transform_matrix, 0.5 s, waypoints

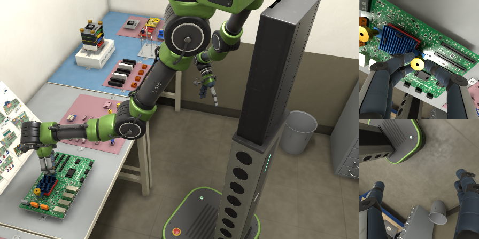R 294 -378 799, -26 18 -95, 83 -46 -31, 126, tips 0 -75 146, 12 74 147, -12 74 147. L 518 488 941, -11 11 -99, 66 -73 -16, 13, tips 0 15 145, 12 -16 146, -12 -14 147. Base. Camera -332 883 2000, 39 -60 -70, -83 -56 2
right matrix: 0.497 0.829 -0.257 0.294 0.867 -0.463 0.183 -0.378 0.033 -0.313 -0.949 0.799; gripper: 0.126; thumb: 0.000 -0.075 0.146; index: 0.012 0.074 0.147; middle: -0.012 0.074 0.147
left matrix: 0.739 0.664 -0.113 0.518 0.673 -0.731 0.113 0.488 -0.008 -0.160 -0.987 0.941; gripper: 0.013; thumb: 0.000 0.015 0.145; index: 0.012 -0.016 0.146; middle: -0.012 -0.014 0.147
base: 0.000 0.000 0.000

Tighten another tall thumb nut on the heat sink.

right matrix: 0.497 0.829 -0.256 0.293 0.867 -0.463 0.182 -0.378 0.033 -0.312 -0.949 0.799
left matrix: 0.889 -0.454 0.061 0.516 -0.458 -0.877 0.147 0.489 -0.013 -0.159 -0.987 0.942; gripper: 0.001; thumb: 0.000 -0.009 0.132; index: 0.012 0.003 0.139; middle: -0.012 0.006 0.137
